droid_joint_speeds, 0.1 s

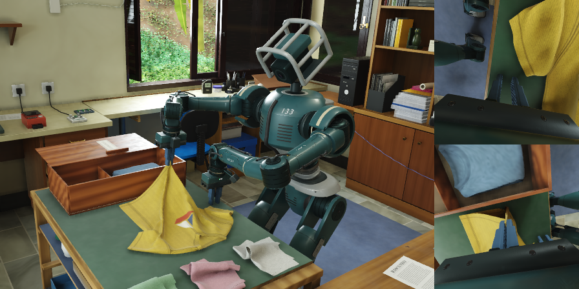R joints 88 45 -81 103 86 -102 -32, 462 -212 159, 2 -11 -99, -100 1 -2, 2. L joints 76 8 -95 102 74 -81 4, 348 -66 25, 1 -10 -100, 100 -1 1, 20. Torso joints 347. Base. Camera 1235 1148 764, -56 -76 -32, -81 58 3

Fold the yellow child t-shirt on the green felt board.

[0.00, 0.00, 0.00, 0.00, 0.00, 0.00, 0.00, 1.00, 0.00, 0.00, 0.00, 0.00, 0.00, 0.00, 0.00, 0.81, 0.000, 0.000, 0.000, 0.00]
